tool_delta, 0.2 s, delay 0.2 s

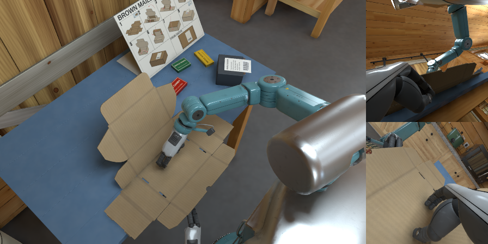R -14 986 524, -10 99 7, -63 -1 -77, 58, tips 14 12 124, 20 84 125, 4 84 125. L 62 1036 350, -7 20 98, 1 98 -20, 0, tips 11 -42 119, 19 -45 123, 4 -48 124. Base. Camera 1823, 3 82 57, 100 -3 0

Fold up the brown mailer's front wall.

R505497512501501499501t502499500i501499500m500499500 L500482493499501500500t502495498i503503499m500501499 B500500500
